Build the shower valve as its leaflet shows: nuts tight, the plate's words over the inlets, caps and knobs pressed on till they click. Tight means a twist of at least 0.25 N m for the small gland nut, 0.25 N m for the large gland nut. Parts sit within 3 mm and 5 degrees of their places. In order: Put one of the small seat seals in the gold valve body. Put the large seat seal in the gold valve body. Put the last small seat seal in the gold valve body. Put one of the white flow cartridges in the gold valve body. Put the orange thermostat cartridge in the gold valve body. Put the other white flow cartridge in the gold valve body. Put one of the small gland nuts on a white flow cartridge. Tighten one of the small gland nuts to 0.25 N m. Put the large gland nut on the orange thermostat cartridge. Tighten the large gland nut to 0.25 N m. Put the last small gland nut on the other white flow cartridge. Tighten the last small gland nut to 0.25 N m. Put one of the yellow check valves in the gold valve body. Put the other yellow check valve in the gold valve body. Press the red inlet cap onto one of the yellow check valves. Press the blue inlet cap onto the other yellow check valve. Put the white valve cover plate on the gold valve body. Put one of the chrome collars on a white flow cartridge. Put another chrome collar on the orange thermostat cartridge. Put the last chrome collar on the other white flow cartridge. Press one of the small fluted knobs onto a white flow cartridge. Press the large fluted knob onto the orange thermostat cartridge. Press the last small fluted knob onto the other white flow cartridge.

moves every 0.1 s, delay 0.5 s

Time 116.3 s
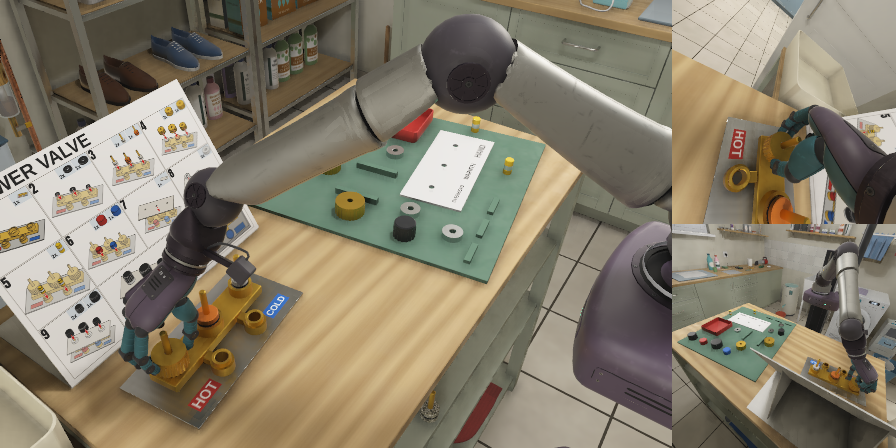C540 R442667378501600500416500446040t515520624i524574625m506574625r490540562l479539556e536564389

R501499501501548500500
R501499501501542500500
R501498500502536500500m500481494r499501499l500501499
R501498501502533500500
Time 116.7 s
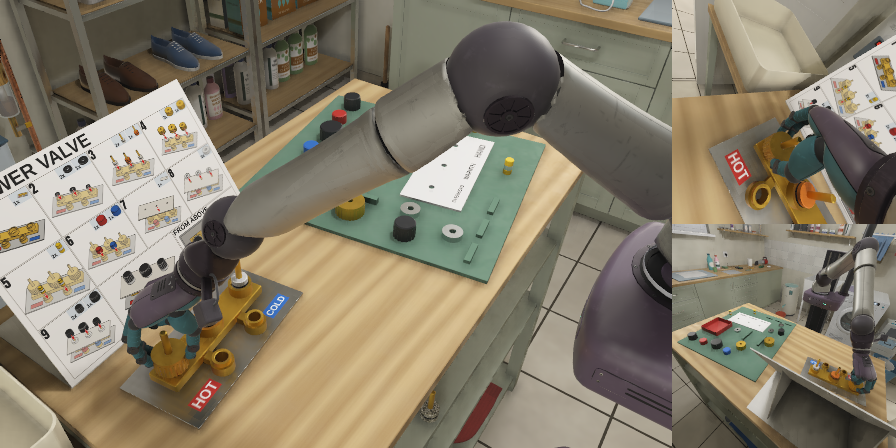C540 R442667378501600499400501507039t515520624i524574625m506574625r490540559l479539553e539562362

R501499501502532500500
R502499501501531500500r500501499l500501499
R502499502501528500500e497535495
R503499502501519500500t509536488r500501499
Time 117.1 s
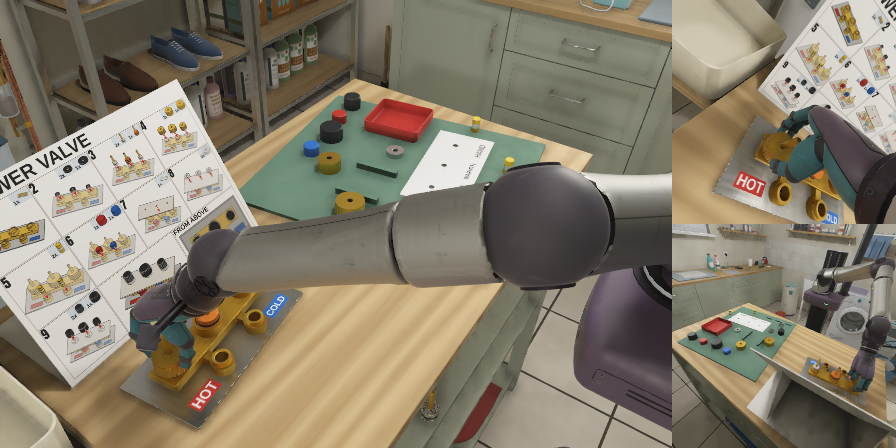C540 R442667378500600498415501552040t515519624i525573625m506574625r491541558l479540552e541575338

hold
Rt512537488m498480493
hold
Rt513537488i496483496r500501500
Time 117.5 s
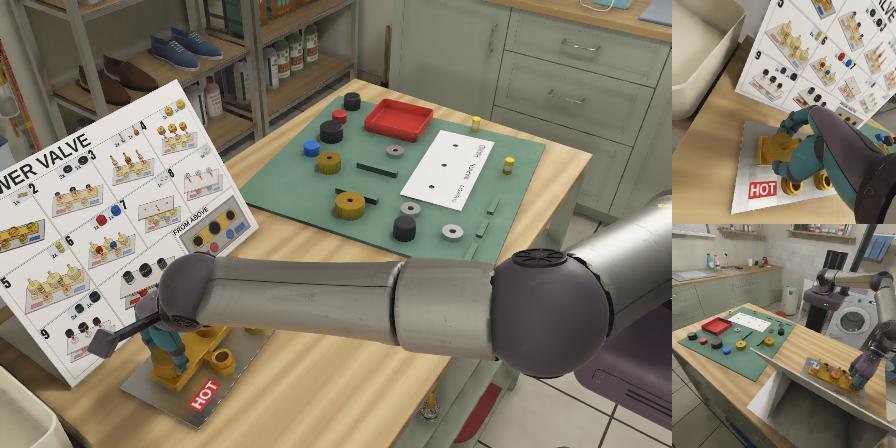C540 R442667377500600499439501579039t511520624i525573625m508575625r490542557l478541551e542590329

R503499502500504499500
R503499502500513499500t514537488
R503499502500519499500
R503499502501516499500
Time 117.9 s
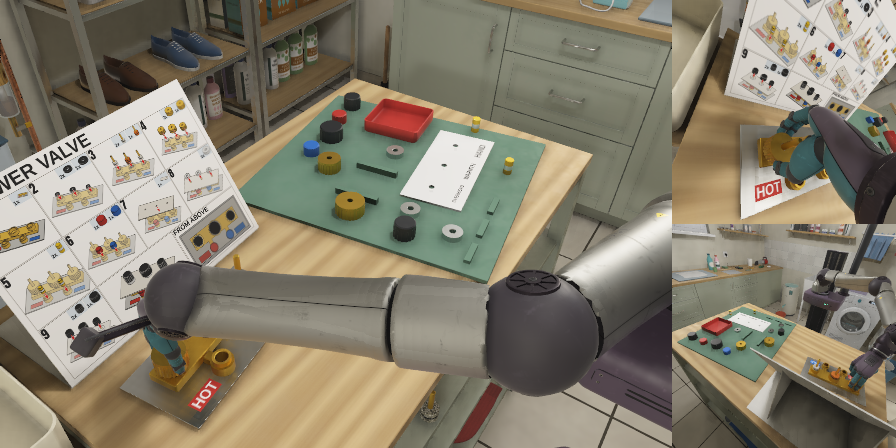C540 R442667377499600500449500586039t510520624i525572625m508575626r490542556l478542550e542595329

Rt514537487
hold
Rt515538487i496483495
hold
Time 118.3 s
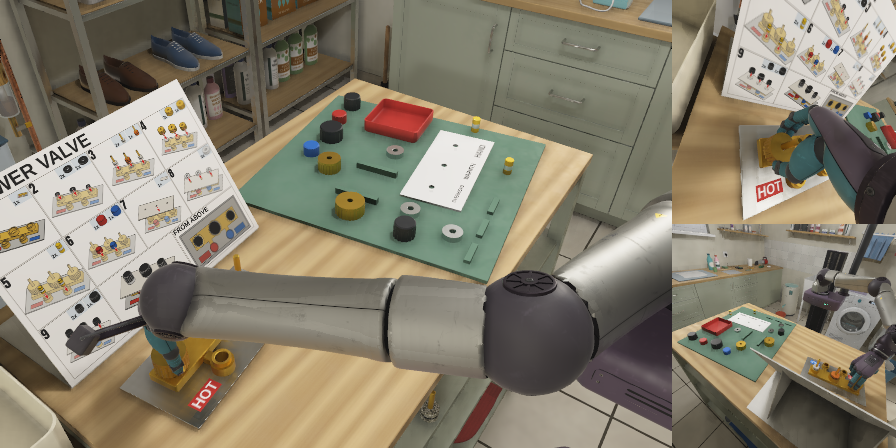C540 R442667377499600499455500589039t511519624i525572625m508575626r490543556l478542550e541596329

Rt511525494i497489498m498486496
R503498502t502506499i500497499m499497499
Rt499499500i500501500m500501500
R503498502t500497500i500504500m501504500
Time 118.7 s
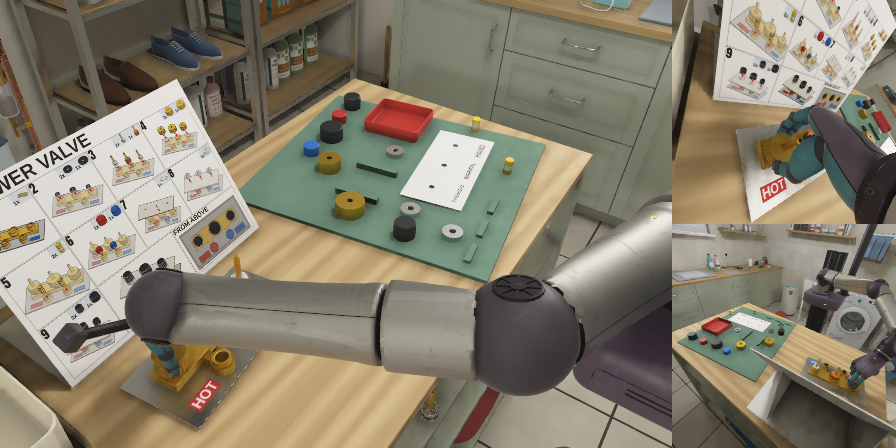C540 R442667377500600500463500593039t511519624i525572625m508575626r490543556l478542550e540599331

R503493501t500494500i500506500m501507500r500499501l500500501
R502478501t502485500i499517500m500514500r500498503l500499503
R503461501t503487500i499513500m499510500r500499503l501497504
R505447505t503493500i499507500r500498506l500499504
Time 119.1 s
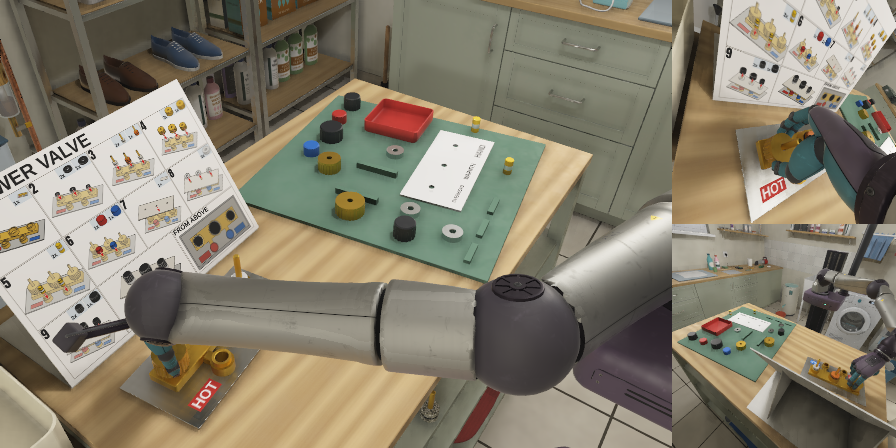C540 R442666377500600500463500593041t511518624i525573625m507575626r490543556l478542550e540599331

R512446514500499500500t502501500r500499505l500499502e507470498
R522460530500497500500m499500500r500500504l500500502e511470495
R532479543500494500500r500500502e513472493
R538497552500493500500r500500502l501500502e512473496
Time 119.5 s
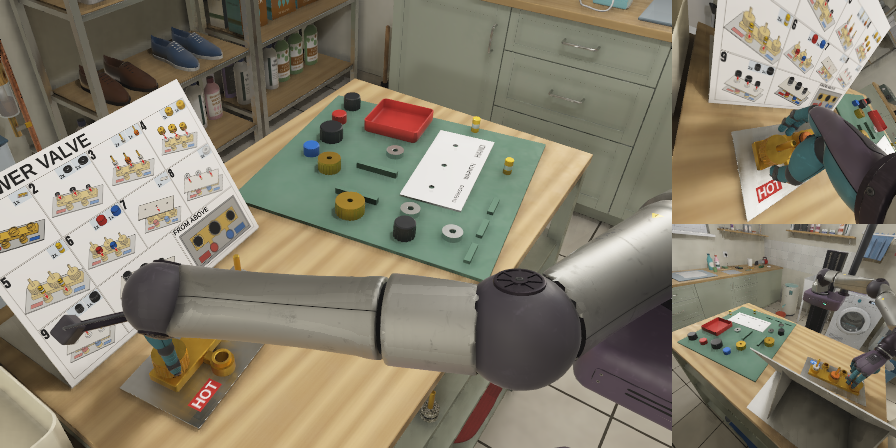C540 R442662378500600500465500594063t512507624i525585626m508585626r490542558l478541552e540598331

R541506554500492500500r500500502e509475500
R541510555500493500500r500500502l500500502
R541511555500493500500l500500502
R541511556500493500500
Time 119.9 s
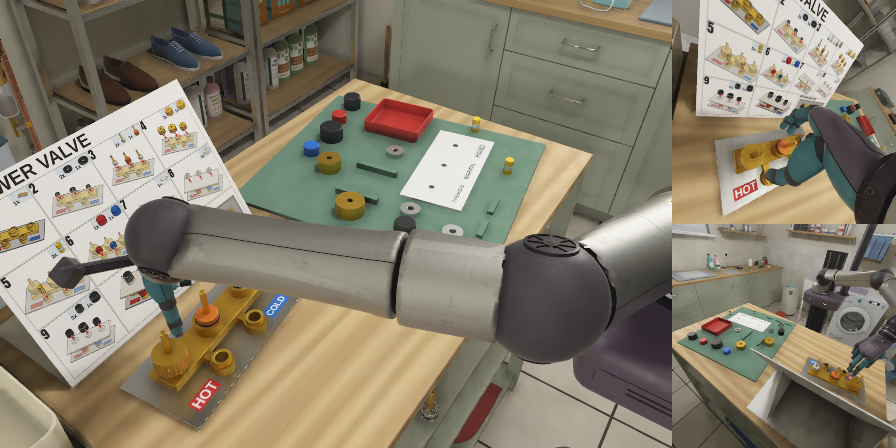C540 R446646384500600500463500593068t515505624i524588626m507588626r490541563l478539556e542587330

R541511556500493500500
R541511555501493500500e497468535
R540511554501493500500e497466543
R541512554500493500500e498464553
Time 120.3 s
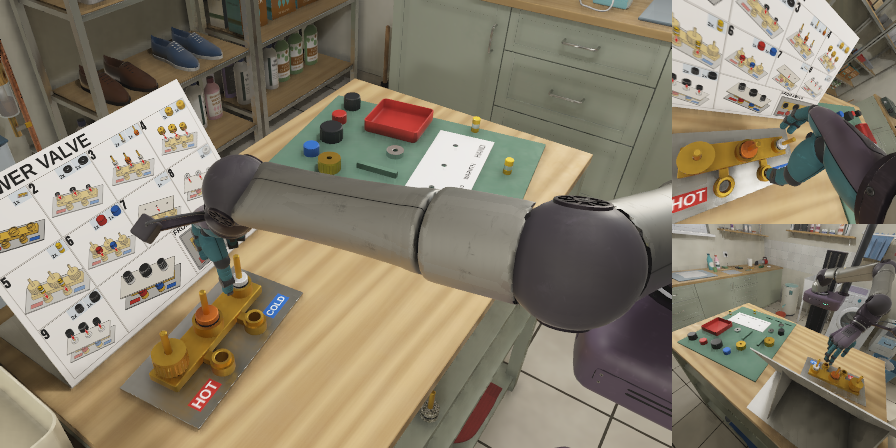C540 R461649405500600499453501589068t515506624i524588626m506588626r490541566l478539558e546575332

R541512555500493500500e501460566
R541512556500493500500e507460577
R540511554500493500500
R538510552500493500500
